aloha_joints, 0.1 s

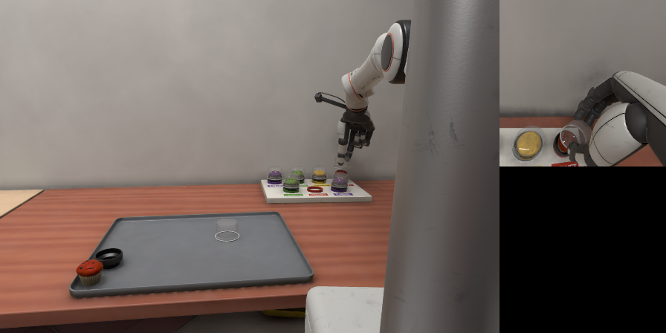R joints 3 63 39 -24 44 19, 961 -47 910, 11 10 -99, 91 -41 6, 38, tips 21 36 176, 34 96 178, 9 96 177, -14 60 82, -31 59 74. Torso joints 491. Base. Camera -215 249 1143, 97 2 -22, 3 -100 0
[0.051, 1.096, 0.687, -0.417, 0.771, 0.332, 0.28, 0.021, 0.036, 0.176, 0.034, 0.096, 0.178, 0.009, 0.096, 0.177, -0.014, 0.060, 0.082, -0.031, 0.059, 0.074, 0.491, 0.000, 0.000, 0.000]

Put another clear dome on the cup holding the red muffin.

[0.051, 1.097, 0.687, -0.417, 0.771, 0.332, 0.17, 0.021, 0.042, 0.176, 0.034, 0.093, 0.178, 0.009, 0.094, 0.177, -0.014, 0.060, 0.081, -0.030, 0.058, 0.075, 0.491, 0.000, 0.000, 0.000]
